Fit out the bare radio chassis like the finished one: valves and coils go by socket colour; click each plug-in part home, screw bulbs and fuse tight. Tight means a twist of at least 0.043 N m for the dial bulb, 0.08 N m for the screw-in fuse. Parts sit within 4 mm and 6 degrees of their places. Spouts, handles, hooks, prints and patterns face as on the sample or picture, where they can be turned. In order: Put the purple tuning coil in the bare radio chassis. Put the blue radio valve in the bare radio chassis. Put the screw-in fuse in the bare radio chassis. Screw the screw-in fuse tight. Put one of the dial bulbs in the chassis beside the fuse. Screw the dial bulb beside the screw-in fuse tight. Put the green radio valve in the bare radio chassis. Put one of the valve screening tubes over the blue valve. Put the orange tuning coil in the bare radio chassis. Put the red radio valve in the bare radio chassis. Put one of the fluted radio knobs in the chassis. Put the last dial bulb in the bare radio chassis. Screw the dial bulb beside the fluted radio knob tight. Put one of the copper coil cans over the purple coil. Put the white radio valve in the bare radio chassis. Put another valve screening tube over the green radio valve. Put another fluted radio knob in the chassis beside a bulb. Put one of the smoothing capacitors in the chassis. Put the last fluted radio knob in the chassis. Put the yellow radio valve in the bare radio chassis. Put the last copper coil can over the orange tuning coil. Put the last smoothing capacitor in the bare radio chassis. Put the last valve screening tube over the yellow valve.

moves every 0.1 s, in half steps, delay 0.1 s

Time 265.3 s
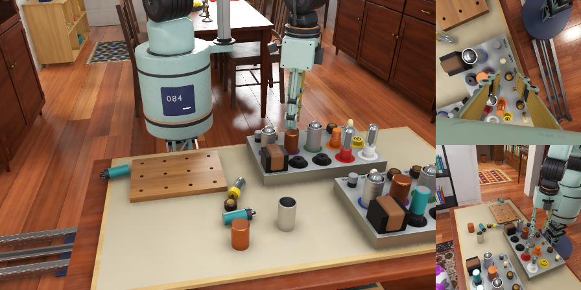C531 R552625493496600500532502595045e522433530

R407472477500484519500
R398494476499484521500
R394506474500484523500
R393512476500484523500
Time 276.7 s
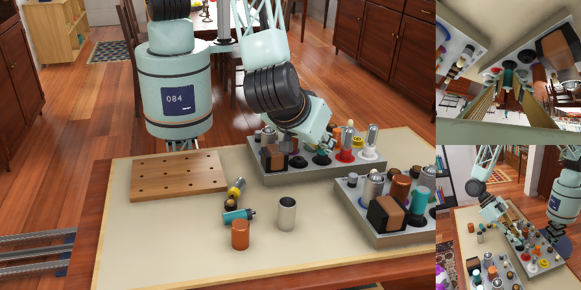C531 R565629458547570554425499566027e502473476

hold
R500498500500500500512
hold
hold
hold
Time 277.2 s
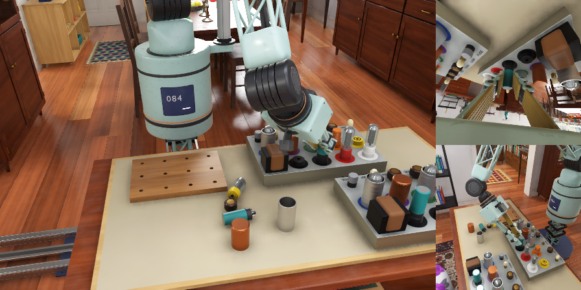C531 R565629458546571553425499566028e502472476

hold
hold
R500488500
R500466500
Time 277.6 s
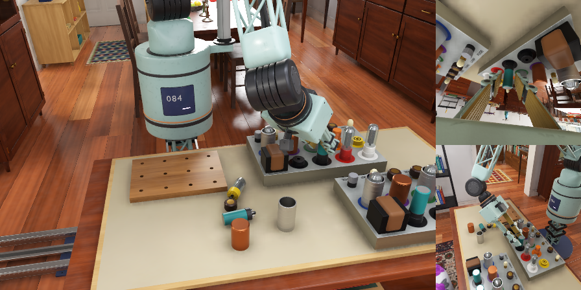C531 R565629458546570554425499566040e502472476

R495444497497496501500
R486426492493492503500
R466440482487488506506
R437476469479484511500
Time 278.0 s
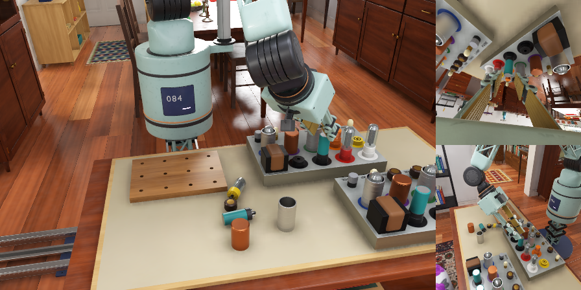C531 R563616457544573552423501563040e500464482

R418510458477480512500
R414524456474478512500
R414524456473478514500
R413524455472476516500
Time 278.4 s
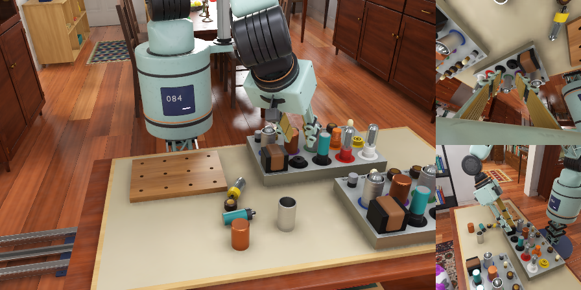C531 R546617448531585543414505551046e495457486

R413526455470476515500
R413526455470478515500
R413524455470478515500
R414524453469478517500
